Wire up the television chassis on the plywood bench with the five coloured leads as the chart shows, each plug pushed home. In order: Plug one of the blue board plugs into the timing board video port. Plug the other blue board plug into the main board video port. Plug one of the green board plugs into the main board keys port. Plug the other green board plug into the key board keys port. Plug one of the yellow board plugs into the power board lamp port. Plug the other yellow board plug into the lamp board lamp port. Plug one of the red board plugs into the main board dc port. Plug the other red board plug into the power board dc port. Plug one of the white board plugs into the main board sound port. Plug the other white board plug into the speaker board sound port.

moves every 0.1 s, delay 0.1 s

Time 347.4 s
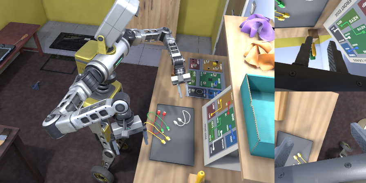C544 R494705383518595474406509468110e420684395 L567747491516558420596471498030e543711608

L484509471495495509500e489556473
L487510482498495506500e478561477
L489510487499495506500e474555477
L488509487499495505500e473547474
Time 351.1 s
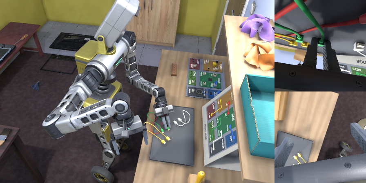C544 R494705383518595475406509468110e420684395 L544785466525564427595500532012e490768563

L500463501504506499500e510497482
L499460501508511498500e515494473
L499462500511516496500e525490471
L499467501512520496500e534485473
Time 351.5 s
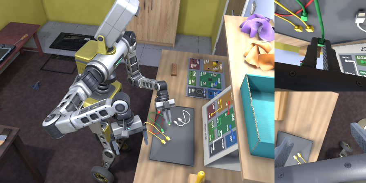C544 R494705383518595475406509468110e419684395 L544770467520568429597497524012e495767556

L498470502512522497500
L498472502512522497500e544478484
L499473502511522497500e543475485
L499473503510523498500e538473484
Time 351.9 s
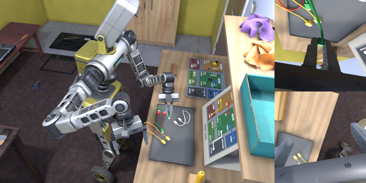C544 R494705383518595474406509468110e420684395 L543756467503579439599490491012e511759547

L498471503509523499500e538469488
L497469503508523500500e540464493
L497466504507523500500e539460494
L497461505505522501500e538456496
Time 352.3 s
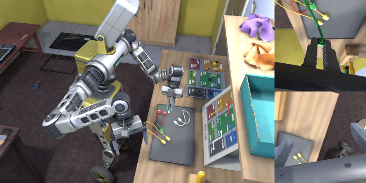C544 R494705383518595474406509468110e419684395 L542744469486587453590491456012e529745542

L496450506503513501500e536452500
L495441508e532449503
L494438508e528446507
L494440508e524442509
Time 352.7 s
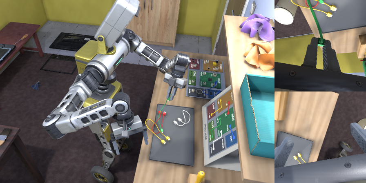C544 R494705383518595475406509468110e420684395 L541723471477590462579494439012e544725542

L495446507e519443512
L495455506e513449513
L496466505e507461510
L498475504e504473506
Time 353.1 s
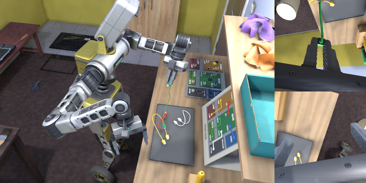C544 R494705383518595475406509468110e419684395 L538699474477589462579495439012e553700547

L499487502e501486504
hold
hold
hold
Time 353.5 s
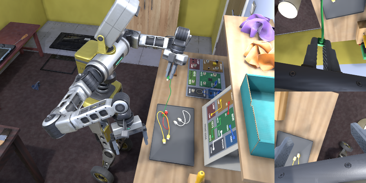C544 R494705383518595475406509468110e419684395 L538693476476589462579495439012e554693549

hold
hold
L491498503499505499500e501495504
L481495507497510498500e502492509
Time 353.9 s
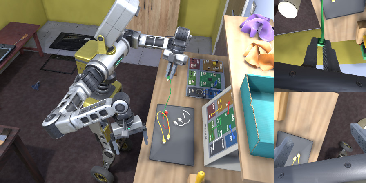C544 R494705383518595475406509468110e419684395 L538693476476589462579495439012e554693549

L475493511495515497500e503488514
L473493512494518497500e503487516
L473493512494518497500e502488513
L476494510495516497500e501490510
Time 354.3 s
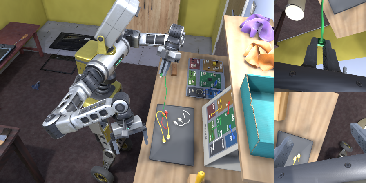C544 R494705383518595474406509468110e420684395 L528690479472588461564487425012e555688554

L479495508496512498500e500489508
L483496507497508499500e500493506
L491498504498504499500
L497499502
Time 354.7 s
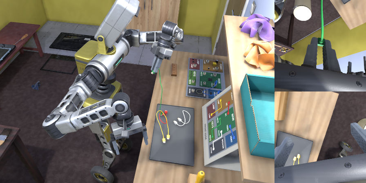C544 R494705383518595475406509468110e420685395 L518688483468586461549480415012e555685558

hold
hold
hold
hold
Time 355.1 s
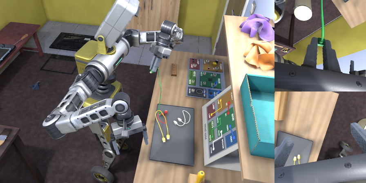C544 R494705383518595475406509468110e420684395 L517688484468586461548479415012e555685559

hold
hold
hold
hold
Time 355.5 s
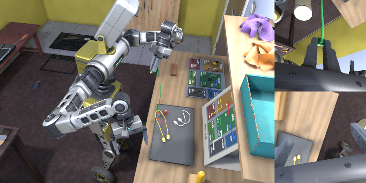C544 R494705383518595474406509468110e420684395 L518688484468586461548479415012e555685559

L503498513501503500500
L507495529501507500500
L510493544501511500500e503499536
L512493553501514500500e500493546
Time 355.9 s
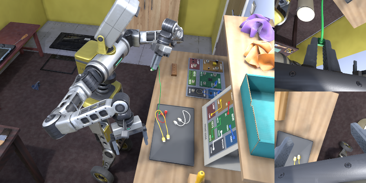C544 R494705383518595475406509468110e420685395 L519687489466587463544479412012e555685562

L511492553501514500500e497493545
L510493547502513501500e497500533
L508494536502509501500e496498526
L506497525501505500500e495495523
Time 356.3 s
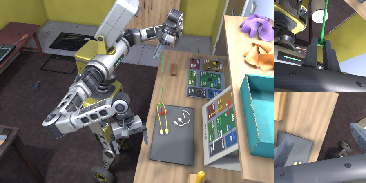C544 R494705383518595475406509468110e420684395 L523684511459587471526480405012e555684580

L502498513e496495515
L500499504500501500500
hold
hold
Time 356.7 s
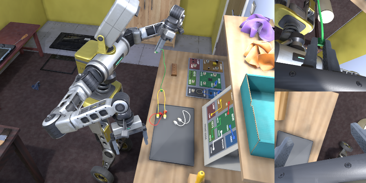C544 R494705383518595475406509468110e419684395 L524683518458587473521481404012e553682587

hold
hold
hold
hold
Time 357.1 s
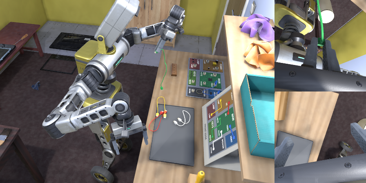C544 R494705383518595474406509468110e419684395 L525683518458587474521481404012e553682587

hold
hold
hold
hold
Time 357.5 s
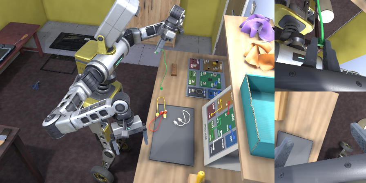C544 R494705383518595474406509468110e419684395 L525683518458587474521481404012e553682587

hold
hold
hold
hold
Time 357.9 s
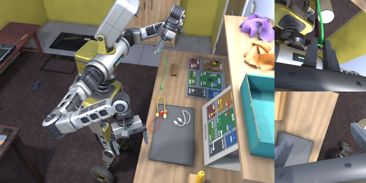C544 R494705383518595474406509468110e419684395 L525683518458587474521481404012e553682587

hold
hold
hold
hold
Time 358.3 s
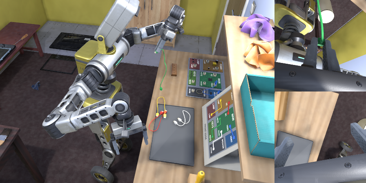C544 R494705383518595474406509468110e419684395 L525683518458587474521481404012e553682587

hold
L506508511500501497500
L512518522501502493500e493504526
L518527534502505488500e487502538
L524532541503508483500e481501546
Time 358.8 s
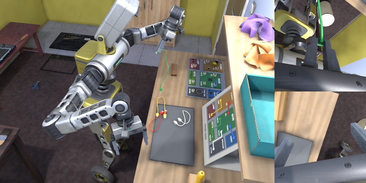C544 R494705383518595475406509468110e419684395 L527686523462589475519480404012e552684592

L531535543503509479500e476502548
L536536543503509478500e474509545
L540536541502507479500
L544536538500505479500
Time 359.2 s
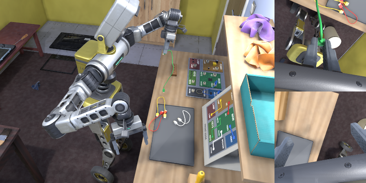C544 R494705383518595475406509468110e419684395 L540701541486597482501481402012e541686613

L548534535499504479500
L550532533499503480500
L553531530500502480500
L555531528501501480500
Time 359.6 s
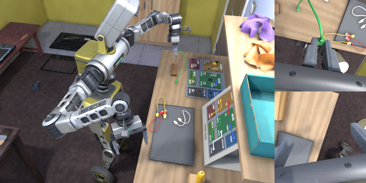C544 R494705383518595475406509468110e419684395 L560717557515597481489483402012e526692629

L555530527501500481500
L554530527501500482500
L554530527501500482500
L554531527502499483500
